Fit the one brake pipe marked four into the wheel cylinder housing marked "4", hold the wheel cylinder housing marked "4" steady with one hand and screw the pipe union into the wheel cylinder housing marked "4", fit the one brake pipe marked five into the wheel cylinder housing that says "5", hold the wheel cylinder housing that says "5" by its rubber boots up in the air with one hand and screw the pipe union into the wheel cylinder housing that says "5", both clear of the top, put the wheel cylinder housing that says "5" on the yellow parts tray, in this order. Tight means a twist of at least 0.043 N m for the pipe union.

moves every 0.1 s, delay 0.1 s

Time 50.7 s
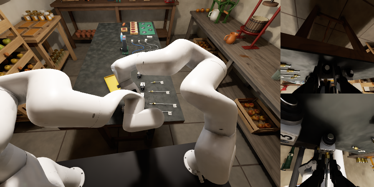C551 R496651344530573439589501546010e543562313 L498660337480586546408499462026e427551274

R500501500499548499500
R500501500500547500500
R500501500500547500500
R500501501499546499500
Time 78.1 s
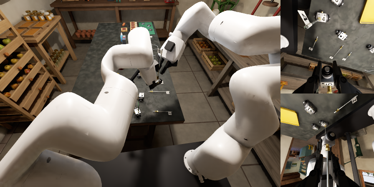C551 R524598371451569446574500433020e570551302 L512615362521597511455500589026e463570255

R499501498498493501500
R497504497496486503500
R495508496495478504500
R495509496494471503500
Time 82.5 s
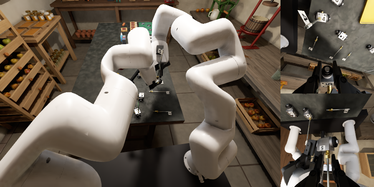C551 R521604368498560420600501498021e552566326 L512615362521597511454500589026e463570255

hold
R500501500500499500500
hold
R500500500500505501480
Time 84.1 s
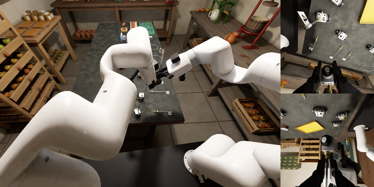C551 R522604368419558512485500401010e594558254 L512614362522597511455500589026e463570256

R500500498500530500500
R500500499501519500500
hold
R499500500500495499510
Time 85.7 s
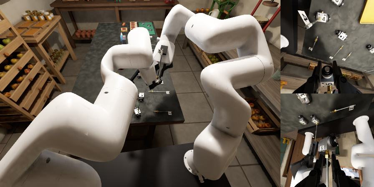C551 R521604368486562423598501482021e554563322 L512615362522597511454500589026e463570255

R500500501497488500500
hold
R501500500
hold
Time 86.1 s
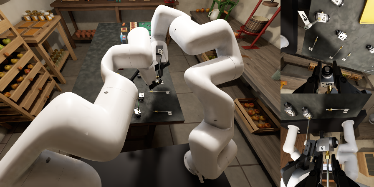C551 R521604368498560420600501498021e552567326 L512615362522597511454500589026e463570255

R500500500499505501480
R501501500499514501500
R503501500499528501500
R501500499499540501500
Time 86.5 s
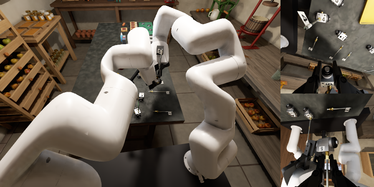C551 R521604368486559420599502484012e556562322 L512615362522597511454500589026e463570255

R501499499499547500500
R500499499500550500500
R500499499500550500500
R501500499499549500500
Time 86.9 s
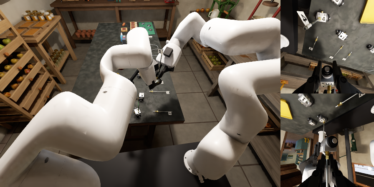C551 R522604368439558446567502426012e575550296 L512615362523597511455501589026e463570255

R500500498499550500500
R500500498499550500500
R499499497499547500500
R499500498499544500500
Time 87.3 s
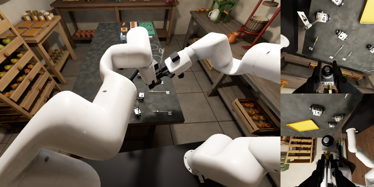C551 R522604368418558500500500400012e594555261 L512614362522597511455501589026e463570256

R499500498500538500500
R500500498500529500500
R500500499500518500500
hold
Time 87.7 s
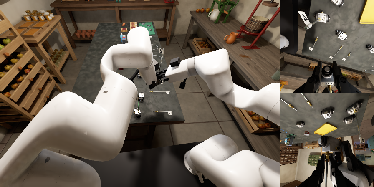C551 R522604368428558539453500412012e593564243 L512615362522597511455500589026e463570255

R499500499500496499510
R499500499500483498508
R498499500499468496500
R499499502499454494500
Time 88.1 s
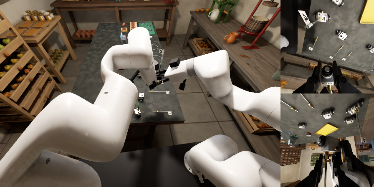C551 R521604367425560529465501406020e594559251 L512615362522597511454500589026e463570256

R500501502500446494500
R502502501500443495500
R501501501500442497500
R500500500499442500500
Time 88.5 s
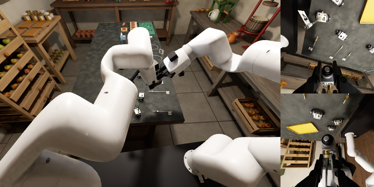C551 R521604368431566471540502408020e581549287 L512615362522597511454500589026e463570255

R499501500497442501500
R499501500495441502500
R499502500493448501500
R499502500493459500500
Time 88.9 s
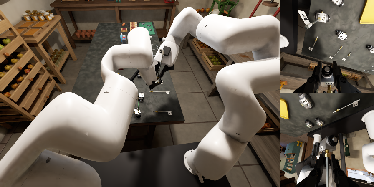C551 R521604368474564428595502468020e557560318 L512615362522597511454500589026e463570255

R500501500495474500500
R500501500497488500500
hold
hold
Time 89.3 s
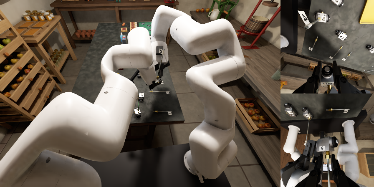C551 R522604368498560420600501499020e552566326 L512615362522597511454500589026e463570255

hold
R500500500498510502480
R501501501496522505500
R504500501497535503500
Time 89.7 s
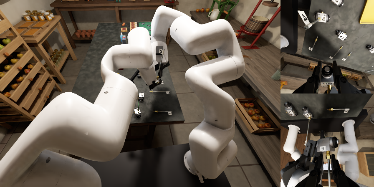C551 R521605368490558419599503490017e555564324 L512615362522597511454500589026e463570256

R500500500498545500500
R500498499498549499500
R501499500498550499500
R500499499499550499500
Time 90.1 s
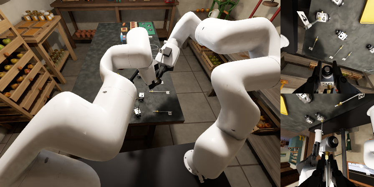C551 R522605368442555440573502432011e571551301 L512615362523597511455501589026e463570255

R500499498499550498500
R500500498499550499500
R500499498499549499500
R500499498499546499500
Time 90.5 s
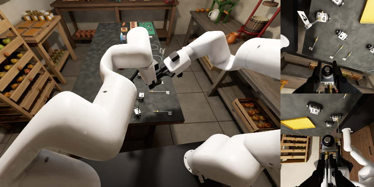C551 R521605368417556492510500400010e592553265 L512615362522597511455501589026e463570256

R499499498500542499500
R500499498500534499500
R500499498500524500500
R500500499500513500500
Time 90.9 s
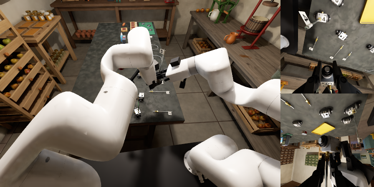C551 R522604368426557536455499410010e592563243 L512614361522597511455500589026e463570255

R499500499500502500510
R499499499500489498500
R499499500499476497500
R499499501499461495500
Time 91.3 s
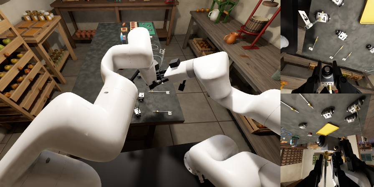C551 R521604367426559533459500409020e592561248 L512615362522597511454500589026e463570255

R500501501500449494500
R501501502501444495500
R501501501501442497500
R500501500500442499500
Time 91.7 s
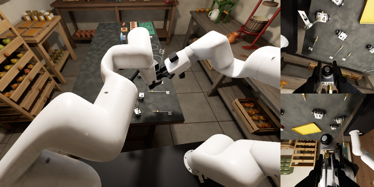C551 R521604368427564478530502405020e583549282 L512615362522597511454500589026e463570255

R500501501498442500500
R499501500496441501500
R498502500494443502500
R499502500493452502500
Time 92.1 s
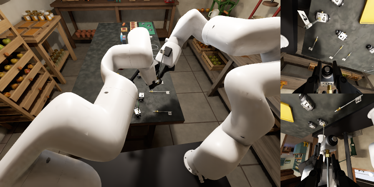C551 R521604368466564431591502458020e560558316 L512615362522597511454500589026e463570255

R500502500494465501500
R501500500497481500500
hold
hold
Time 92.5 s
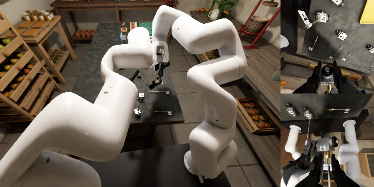C551 R521604368498559420600502499020e553566326 L512615362521597511454500589026e463570255

hold
R502501500498500503500
R503501501497501505480
R503501501497510503500
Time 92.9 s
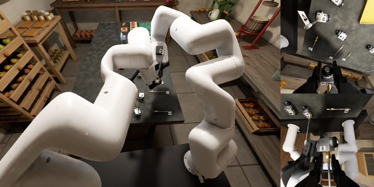C551 R522605368496558418600505499020e554566327 L512615362522597511454500589026e463570256

R501500500498521501500
R501499500499534499500
R500499500498545498500
R500499499498549498500
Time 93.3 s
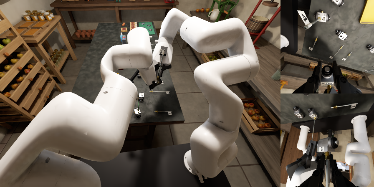C551 R522605368467555424593505463010e562557315 L512615362522597511455500589026e463570255

R501499499498551499500
R501499499499551499500
R501499498499550498500 L501500500500499502500
R500499498498549498500
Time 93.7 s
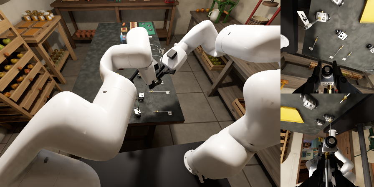C551 R522605368424555464543502410010e583549283 L512615362523597511455501589026e463570256

R499499498499548499500
R498499498499545499500
R499499497500541499500
R500500498500533499500
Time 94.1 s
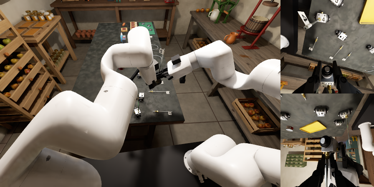C551 R522604368419556518477499403010e593559250 L512614362521597511454500589026e463570256

R500500498500525500500
R500499499500513500500
R499499499500503500510
R498499500500489499500
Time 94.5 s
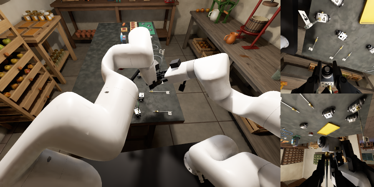C551 R522604368429557541449500414010e591564241 L512615362521597511454500589026e463570256

R498499500499476497500
R500500501499461495500
R500500501500449494500
R502501502501443494500 L500499500500500499500
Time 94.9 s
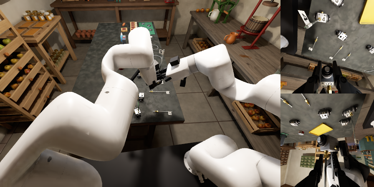C551 R521604367421561509489501401021e590554263 L512615362521597511454500589026e463571256

R501501501501442496500 L499499500
R501501501500442499500
R500502501499441500500
R499501500497442501500
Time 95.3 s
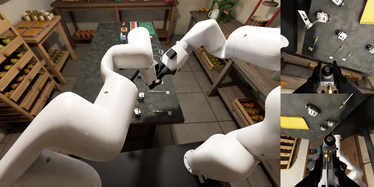C551 R522604368442565451566503425021e571551300 L512615362521597511454500589026e463570256

R498501500494443502500
R499503500493453501500
R500501500494466500500
R501500500497481500500 L501499499
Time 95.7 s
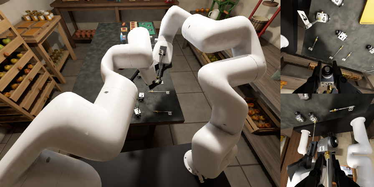C551 R522604368489561421599502488021e555564324 L512615362521597511454500589026e463570256

R499501500498492500500
hold
hold
hold
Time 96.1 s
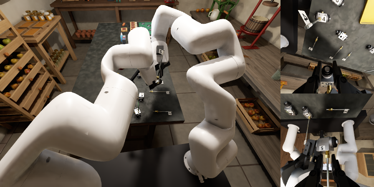C551 R521604368498559419600502499021e553566327 L512615362521597511454500589026e463570256

L500499500
R501500500500506500480
R502501500499516502500
R503501500499528502500
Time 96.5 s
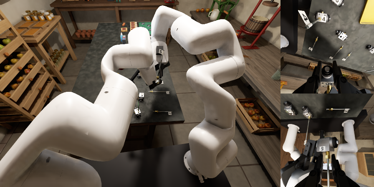C551 R521604368493559419600502493015e556564324 L512615362521597511454500589026e463570256

R501500500498540501500
R501499500498548500500 L500498500501500500500
R501499500499551500500
R501500499499551499500
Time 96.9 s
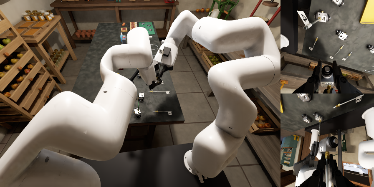C551 R522605368448556436579503438010e570552304 L512615362523597511455501589026e462570255

R501500499499551499500 L500499499500499502500
R501500498498549499500
R500499498499548499500
R499499498499547500500 L500500500501499500500
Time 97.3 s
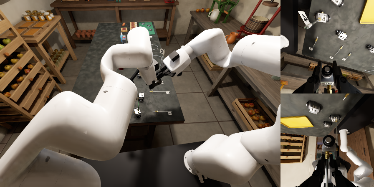C551 R522605368419556486517500402010e590552268 L512615361521597511455500589026e463570256

R499499498500544500500
R500500498500537500500
R501500498500529500500
R501500499500519500500
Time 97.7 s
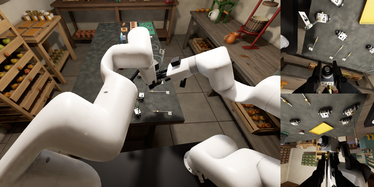C551 R522604368425557533459500409010e591563243 L512614361521597511454499589026e463570255

R500500499
R499500500500496499510
R499500500499483497500
R498499500499468495500
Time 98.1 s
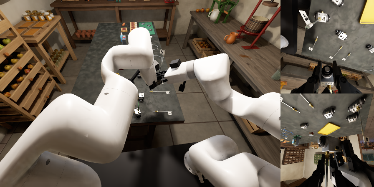C551 R522605367427558537455500411016e591562245 L512615361521597512454499589026e463571255

R500499501500454494500
R501500502500446494500
R502501502501444495500
R501501501501442497500
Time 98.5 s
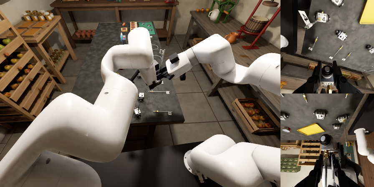C551 R521604367424564487519502402021e585550276 L512615362521597512454499589026e463571255

R500501500499441499500
R499502500497441501500
R498501500495441502500 L500499500500501499500
R499502500494448501500
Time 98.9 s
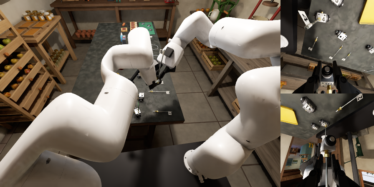C551 R522604368460565436586503449021e563555312 L512615362521597512454500589026e463570255

R499501500494458500500
R500501500495473500500
hold
hold
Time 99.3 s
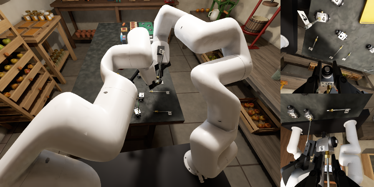C551 R522604368497560420600502498021e554565325 L512615362522597511454500589026e463570255

hold
hold
R501501501499509502480
R501501501498521504500
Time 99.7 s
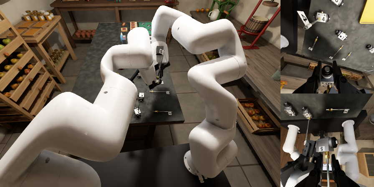C551 R521605368497560420600502497020e555564325 L512615362522597511454500589026e463570255

R503500501497535503500
R500500500497544501500
R501499500498549499500
R501499500498551499500 L501499499500499501500
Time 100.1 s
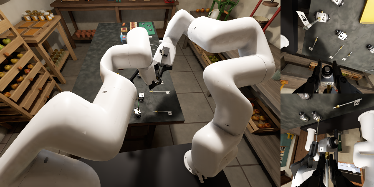C551 R522605368454556431585504447010e567553308 L512615362523597511455500589026e462570255

R500499499498551499500 L501499499
R500500499498550498500
R500499498498549498500
R500499498498548499500
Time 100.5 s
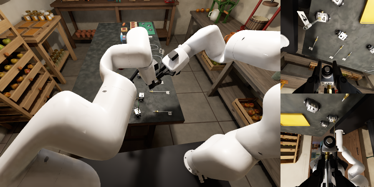C551 R522605368420556478527500404010e587551274 L512615362523597510454501589026e462570256

R499499498499546499500
R499499498499542499500
R500500499499534499500
R500500499500524499500
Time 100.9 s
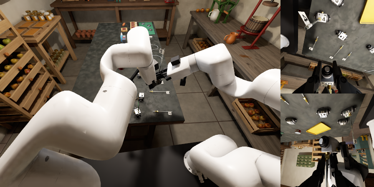C551 R522604368423558529464499407010e590561246 L512614362522597511454500589026e463570256

R500500499500513500500
R499499499500503500510
R499499500499489499500
R498500500499475497500
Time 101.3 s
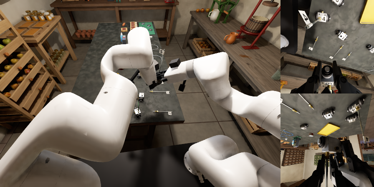C551 R521604367429558539452499412019e589563243 L512615361522597511454500589026e463570256

R500500502499461495500
R499500501500449494500
R502501502500443495500
R501502501500442497500
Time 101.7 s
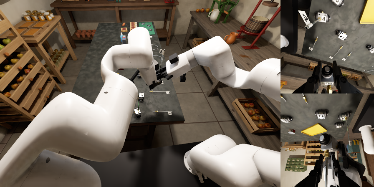C551 R521604368423564493510501400020e586551273 L512615362522597511454500589026e463570255

R501501501499442499500
R500502500498442501500
R499501500496441502500
R499502500493443502500
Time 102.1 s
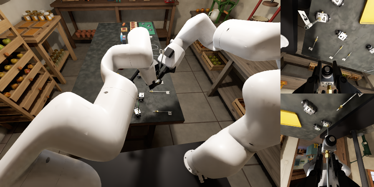C551 R522604368454565439580501441020e565554309 L512615362522597511454500589026e463570255

R499502500493454502500
R500501501494466501500
R500500500496481500500
hold
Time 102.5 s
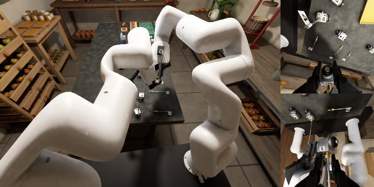C551 R521604368496559420600501496020e554566327 L512615362522597511454500589026e463570255

R501501500499498500500
hold
hold
R502500499500500503500
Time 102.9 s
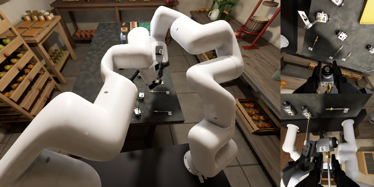C551 R521605368499558419600501499020e554567328 L512615362521597511454500589026e463570255

R502501499500502505480
R502501500500509504500
R501501500499518501500
R501500500498530500500
